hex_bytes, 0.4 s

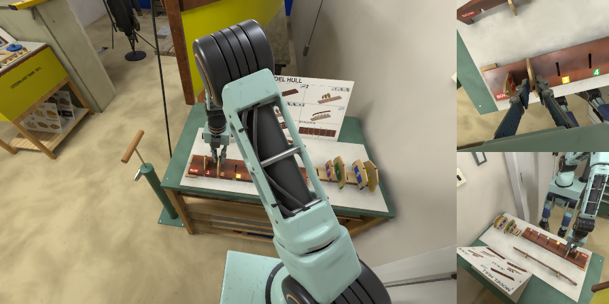R -39 675 502, 0 100 0, 99 0 -15, 18. Base. Head 9 52. Camera 773, 0 78 62, 100 0 0

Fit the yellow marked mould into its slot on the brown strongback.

7FF80078F800800800DE9800800800800800
